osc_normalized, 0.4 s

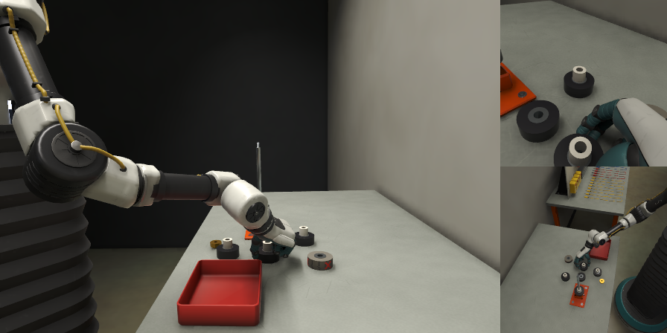R 445 -394 20, 20 46 -86, 92 -39 0, 52, tips 15 14 124, 24 80 125, 6 80 125, -10 40 61, -21 40 55. Base. Camera -146 -886 344, 73 67 -14, 67 -74 -3

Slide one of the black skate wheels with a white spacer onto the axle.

[-0.001, -0.002, 0.083, 0.000, 0.000, 0.000, 0.24, 0.000, 0.000, 0.000, 0.000, 0.000, 0.000, 0.000, 0.000, 0.000, -0.005, 0.006, -0.025, 0.002, 0.005, -0.016, 0.000, 0.000, 0.000]
